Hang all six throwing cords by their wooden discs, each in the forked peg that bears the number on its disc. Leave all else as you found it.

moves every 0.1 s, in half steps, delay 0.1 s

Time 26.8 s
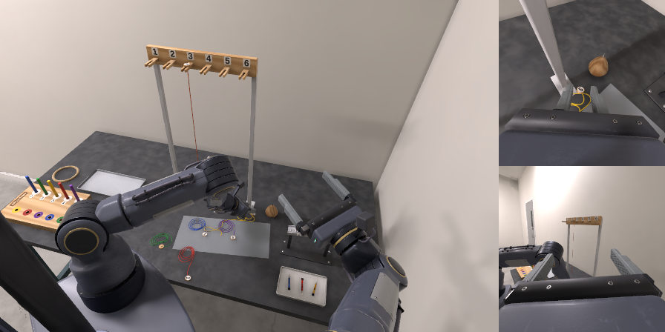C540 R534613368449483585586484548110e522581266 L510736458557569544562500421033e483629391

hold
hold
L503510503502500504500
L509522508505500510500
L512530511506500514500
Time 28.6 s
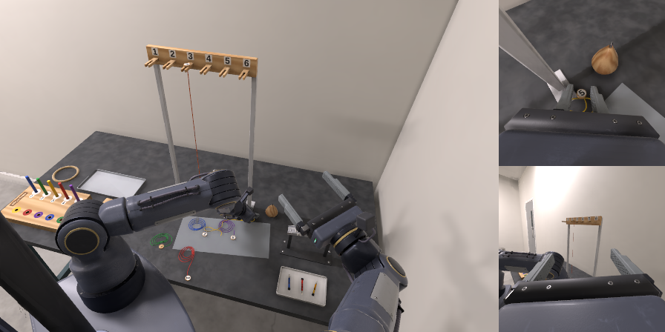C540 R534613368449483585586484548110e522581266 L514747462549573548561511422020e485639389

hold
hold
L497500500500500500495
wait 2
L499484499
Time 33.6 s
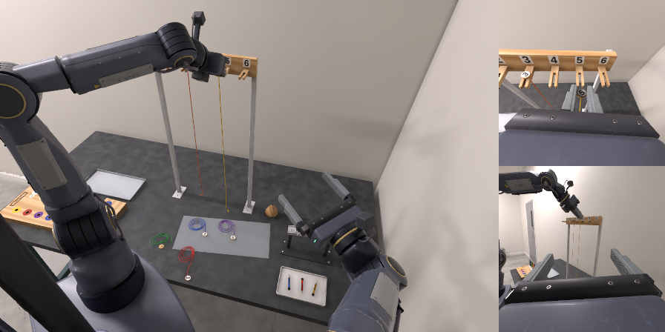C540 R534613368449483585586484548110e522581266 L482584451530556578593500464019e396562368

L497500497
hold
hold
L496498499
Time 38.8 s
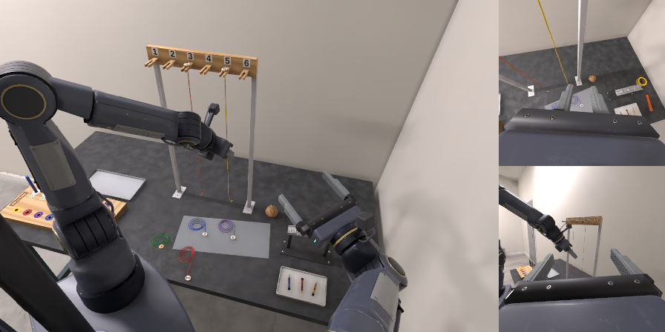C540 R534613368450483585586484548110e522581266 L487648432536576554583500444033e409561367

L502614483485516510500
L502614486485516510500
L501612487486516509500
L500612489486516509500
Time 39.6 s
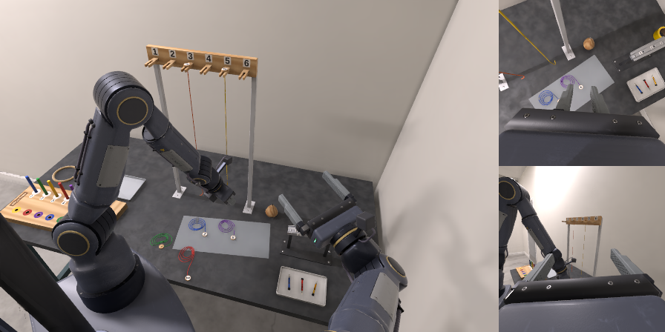C540 R534613368450483585586484548110e522581266 L489697427532589531569500428033e445574384

L498612496493512507500
L497612497493510504500
L499602499494506503500
L499598499497504503500
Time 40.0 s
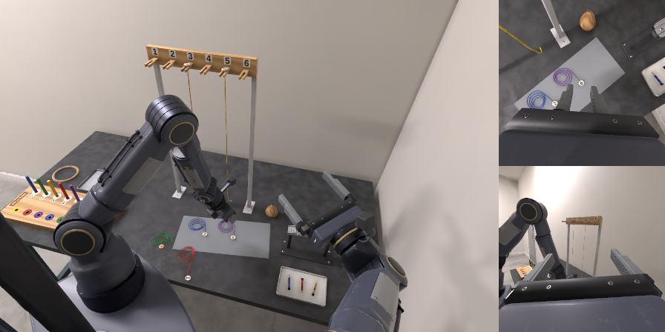C540 R534613368450483585586484548110e522581266 L489721427530592525564500423033e465592390

L499580499
L496568499e547570503
L496546502e528550505
L497532500
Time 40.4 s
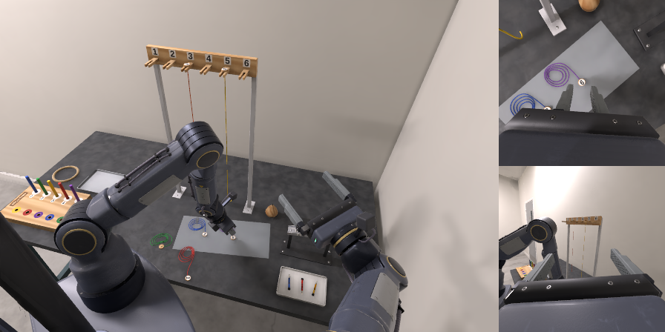C540 R534613368449483585586484548110e522581266 L489736426529593524564500423033e475606390

L499514499
L499504499
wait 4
L499498501
hold
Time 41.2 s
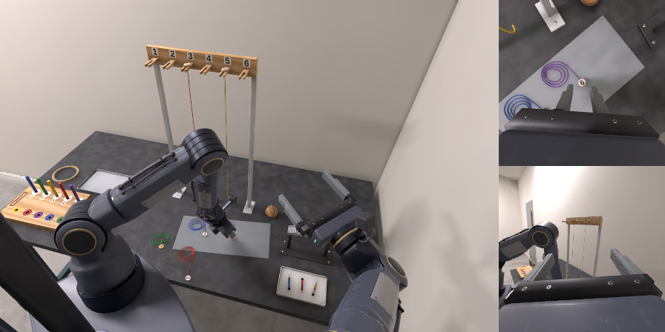C540 R534613368449483585586484548110e522581266 L489738426529592524564500423033e476608390

hold
hold
L507516507
L516534512500502500500
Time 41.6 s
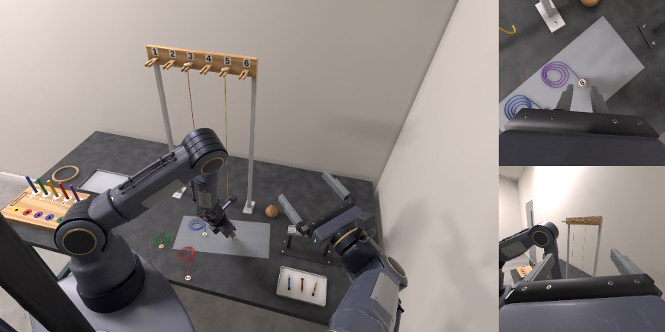C540 R534613368449483585586484548110e522581266 L490739427530592524564500423033e477610391

L515542514
L512540511
L507530507
L504518501
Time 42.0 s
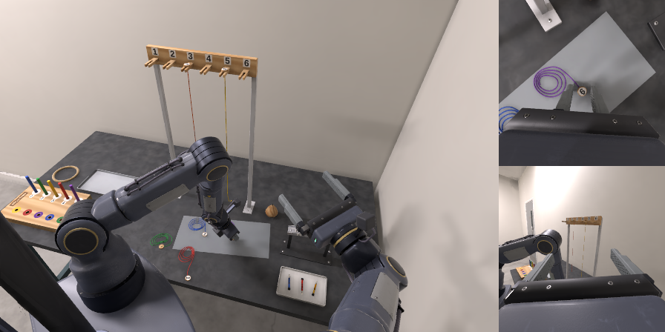C540 R534613368449483585586484548110e522581266 L493747430529593524563500422033e479618393

hold
L499500501
hold
L497500500500500500483
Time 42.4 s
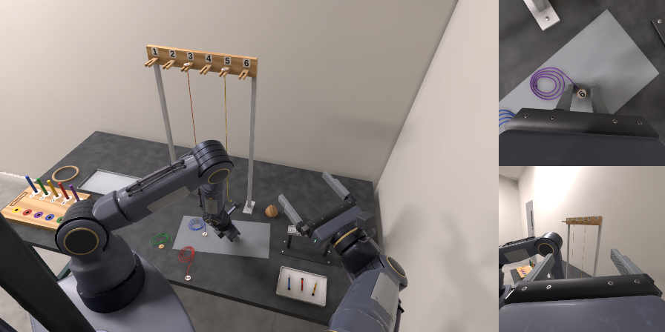C540 R534613368449483585586484548110e522581266 L493748430530592524563500422033e480619393

hold
hold
hold
hold
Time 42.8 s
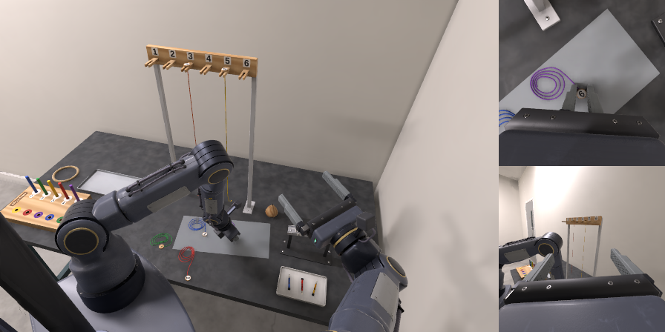C540 R534613368449483585586484548110e522581266 L493748430529593524563500422019e480619393

hold
L500498500500500500495
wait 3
L497482500
L497464500
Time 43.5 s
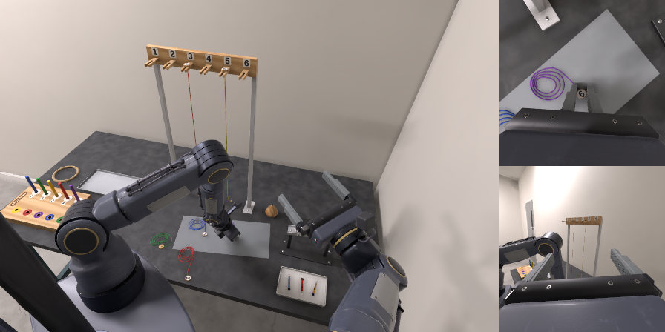C540 R534613368449483585586484548110e522581266 L493748430529593524563500422019e479618393

L499448499
L500436500
L499420501501500499500
L497410500501498499500
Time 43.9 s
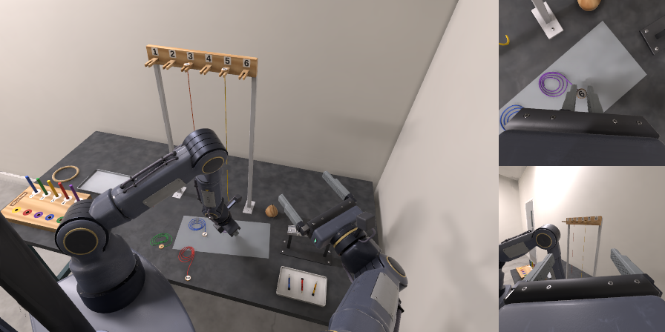C540 R534613368449483585586484548110e522581266 L493736430530592524563500422019e473605393

L499398501501496499500
L499394501501496499500
L500394503503494497500
L499394504503494497500
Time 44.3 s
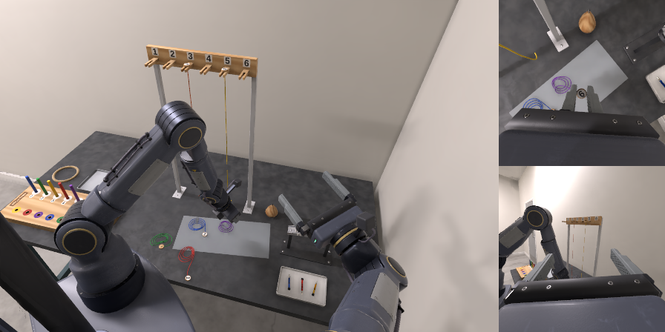C540 R534613368449483585586484548110e522581266 L493714430530592526565500424019e457585392

L500394503503494497500
L500394506504494496500
L500392506504492496500
L499396504504492496500e411462487
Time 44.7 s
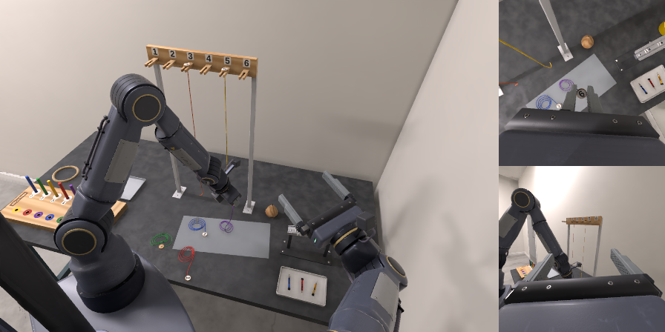C540 R534613368449483585586484548110e522581266 L494692431532590530568500427019e436572392

L500392506504492496500e416468481
L500394506504492496500e424474481
L502392507504492496500e432480482
L500394508504492496500e439484483
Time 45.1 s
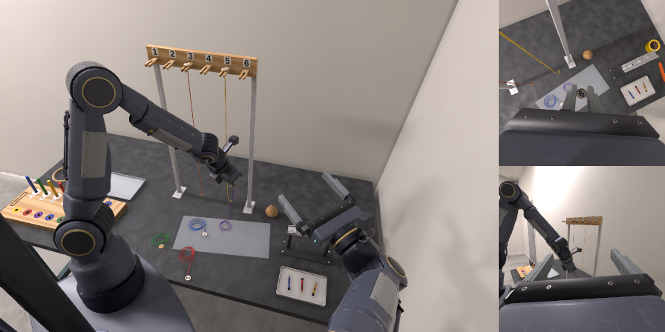C540 R534613368449483585586484548110e522581266 L494669432533588535573500431019e418566388

L502392507504492496500
L500396506504492496500
L502392507504490496500
L500392508506490497500
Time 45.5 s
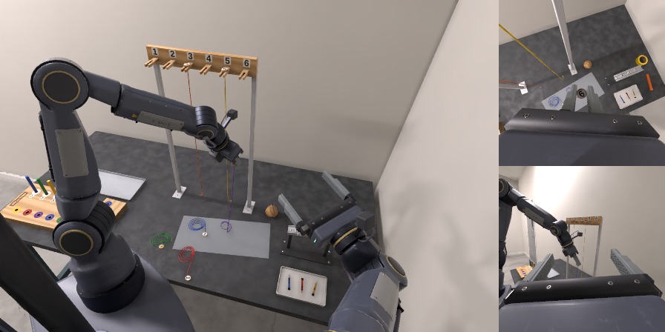C540 R534613368449483585586484548110e522581266 L494646434533586539577500436019e407564385

L500392511506492497500
L502392516506492497500
L503396517504492496500
L505396521506494497500
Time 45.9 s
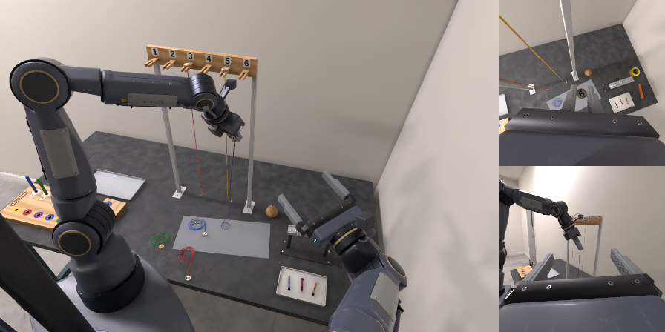C540 R534613368449483585586484548110e522581266 L495623437533584544581500441019e403564384

L504396525506494497500
L505398527504494498500
L505408527503496497500
L505416527503496497500
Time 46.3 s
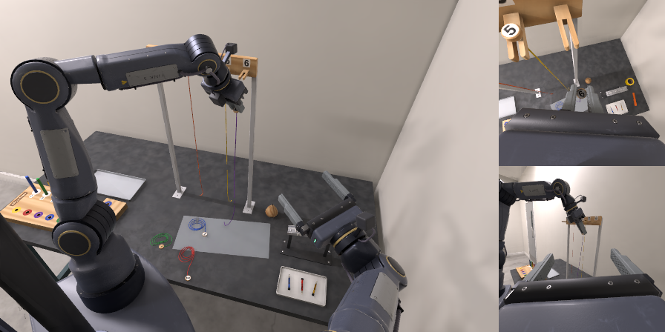C540 R534613368449483585586484548110e522581266 L496602442532582548583500444019e406564384

L503428523
L503442520
L502458516
L500468511e521502495
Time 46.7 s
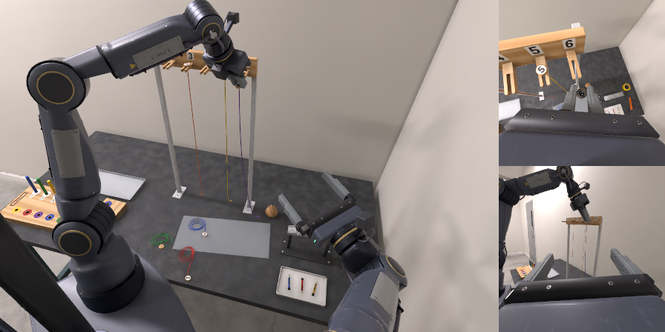C540 R534613368449483585586484548110e522581266 L498588447532581549584500445019e412565385

hold
L499494499
hold
hold
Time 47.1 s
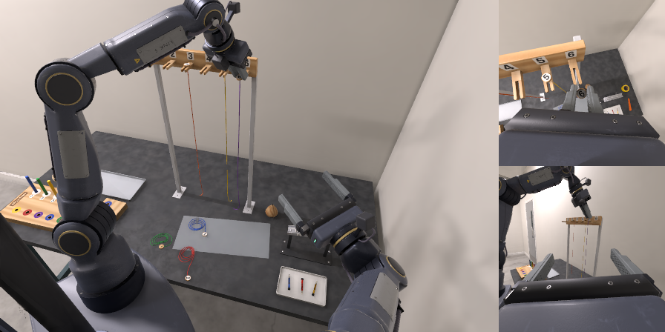C540 R534613368449483585586484548110e522581266 L498585448532581549584500445019e414564384

hold
hold
hold
hold
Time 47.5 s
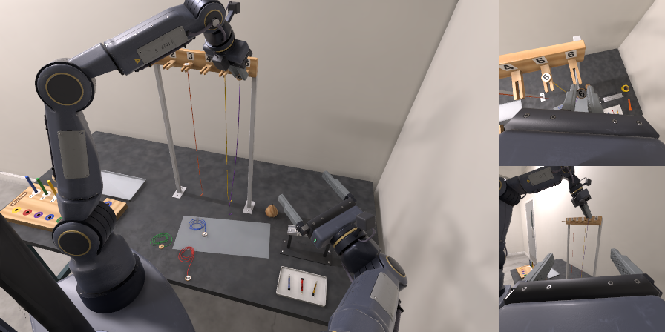C540 R534613368449483585586484548110e522581266 L498585448532581549584500445019e414564384

hold
hold
hold
hold
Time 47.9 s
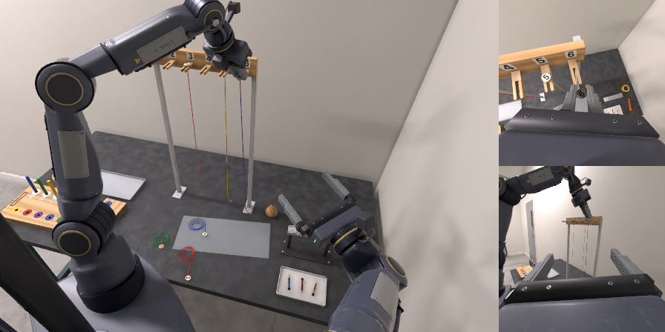C540 R534613368449483585586484548110e522581266 L498585448532581549584500445019e414564384

hold
hold
L499498513
L501498525
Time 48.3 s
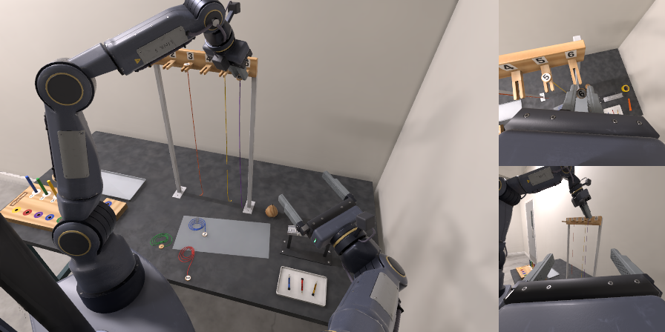C540 R534613368449483585586484548110e522581266 L498585448532581549584500445019e415565385

L505498535
L507498539503500500500
L507500537
L504500528e518512522
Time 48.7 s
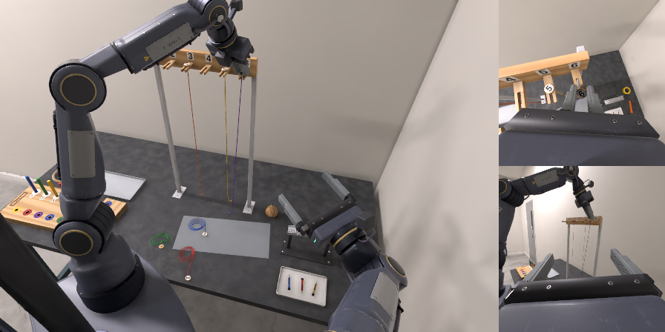C540 R534613368449483585586484548110e522581266 L499585456532581550584501445019e420566387

L502502518e509510522
L500502511499500499514
L499500504
hold
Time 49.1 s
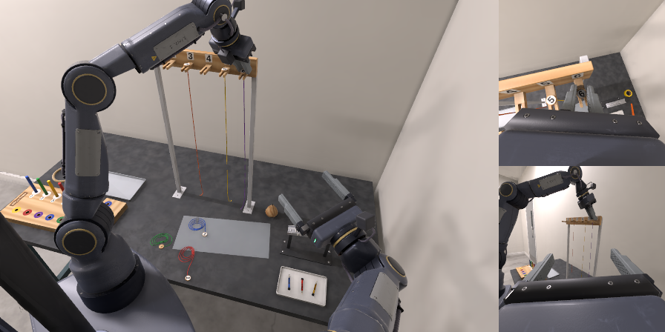C540 R534613368449483585586484548110e522581266 L501585460532581549584500445019e421568390

hold
hold
hold
hold
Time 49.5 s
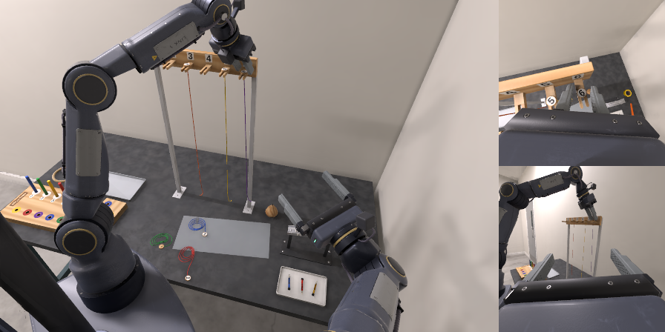C540 R534613368449483585586484548110e522581266 L500585460532581549584500445033e421568390

hold
L497500497
hold
hold
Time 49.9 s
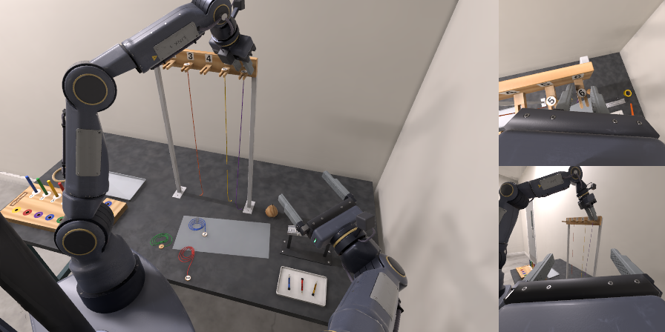C540 R534613368449483585586484548110e522581266 L500586460532581549584500445033e421568390

hold
hold
hold
hold
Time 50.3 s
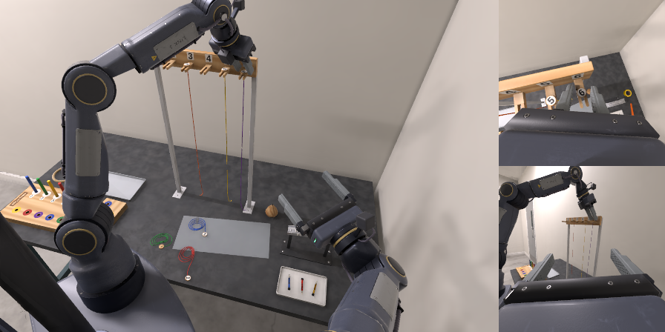C540 R534613368449483585586484548110e522581266 L500586460532581549584500445033e421568390

hold
hold
hold
hold
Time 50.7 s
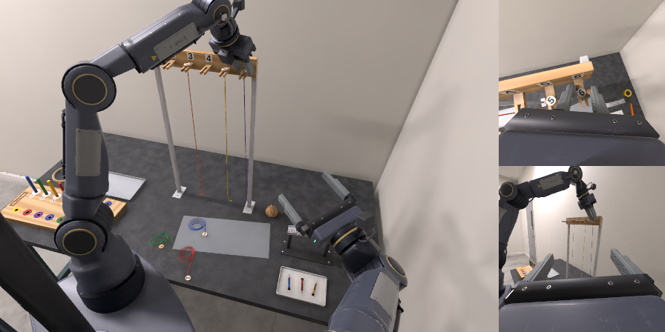C540 R534613368449483585586484548110e522581266 L500586460532581549584500445033e421568390

hold
hold
hold
L491496480
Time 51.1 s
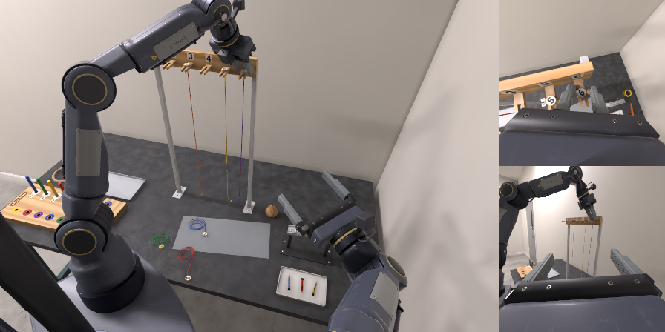C540 R534613368449483585586484548110e522581266 L500586460532581549584500445033e421568390

L488494461
L480496443
L473508433
L459536436
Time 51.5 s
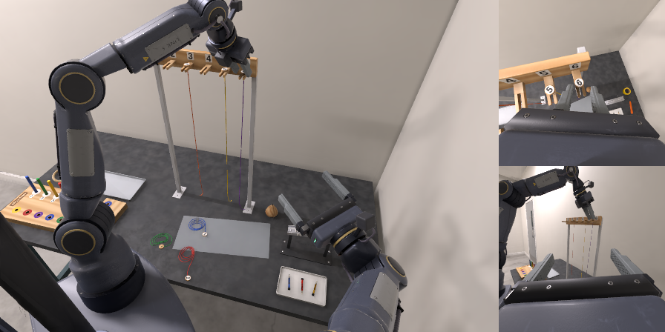C540 R534613368449483585586484548110e522581266 L498585451533581550584500445033e412565386

L449564446497502503500
L444582461
L445590470494502503500
L447598475494502503500
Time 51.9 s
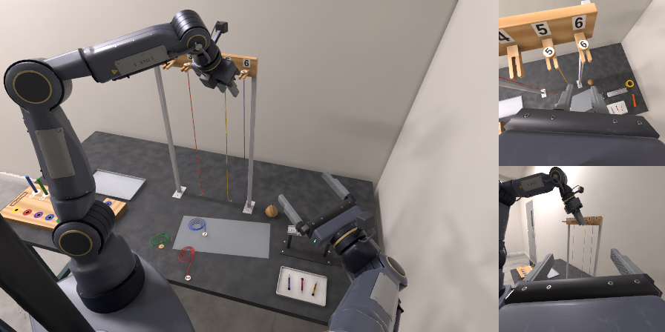C540 R534613368449483585586484548110e522581266 L487600441532581548583500444033e395565384

L450598477494502503500
L453598480493502504500
L456598480493502504500
L458602483495502506500
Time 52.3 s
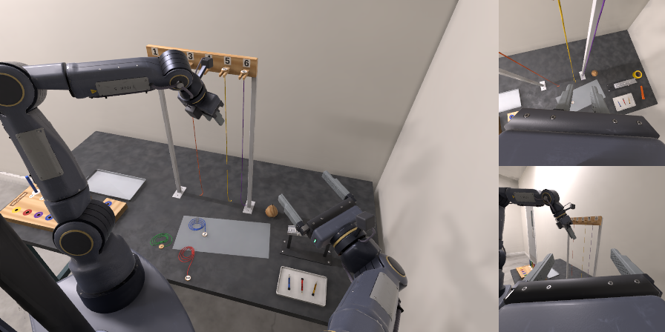C540 R534613368449483585586484548110e522581266 L477621437530584544582500443033e386566382

L461600483494500503500
L466604484493502504500
L466604487493502504500
L470604485493502504500
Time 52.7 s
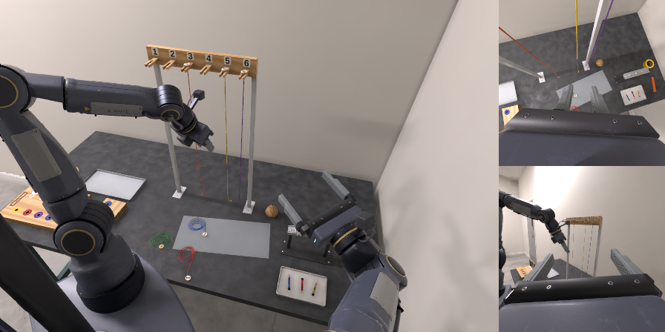C540 R534613368449483585586484548110e522581266 L470643434528587540582500442033e385566382

L473602488493502504500
L476604488494502503500
L477606489496502504500
L481606491496502504500
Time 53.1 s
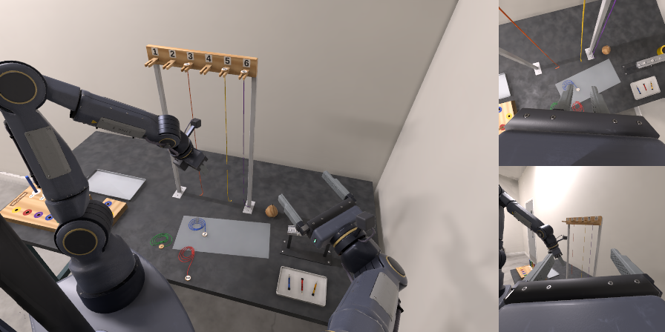C540 R534613368449483585586484548110e522581266 L465666431526589536581500441033e395565385

L484602493494502503500e594504531
L489582495494502503500
L493556496
L493548496499500501500
